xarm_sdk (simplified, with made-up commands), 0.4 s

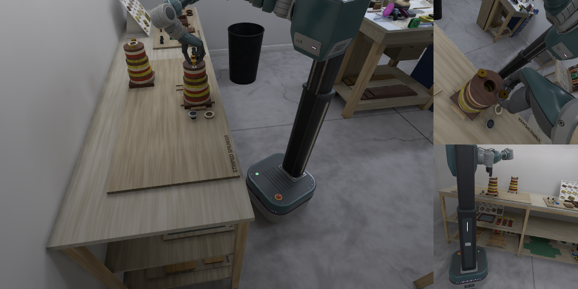R 470 -258 1109, 0 -1 -100, -99 11 0, 17, tips 15 30 124, 24 62 125, 6 62 125, -10 43 56, -22 42 51. Base. Camera 891 630 1584, -36 -60 -71, -85 52 -1
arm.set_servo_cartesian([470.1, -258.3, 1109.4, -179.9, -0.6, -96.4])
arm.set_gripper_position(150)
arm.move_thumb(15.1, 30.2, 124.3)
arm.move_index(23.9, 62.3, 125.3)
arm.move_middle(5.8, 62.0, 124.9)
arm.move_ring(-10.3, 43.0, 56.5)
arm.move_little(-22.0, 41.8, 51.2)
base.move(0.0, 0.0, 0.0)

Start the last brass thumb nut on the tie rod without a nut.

arm.set_servo_cartesian([469.3, -257.7, 1102.4, -179.8, -0.6, -96.4])
arm.set_gripper_position(23)
arm.move_thumb(16.3, 42.8, 121.2)
arm.move_index(22.9, 56.5, 124.0)
arm.move_middle(6.1, 56.1, 123.0)
arm.move_ring(-10.3, 43.0, 55.7)
arm.move_little(-21.6, 41.9, 51.0)
base.move(-0.1, 0.0, 0.0)
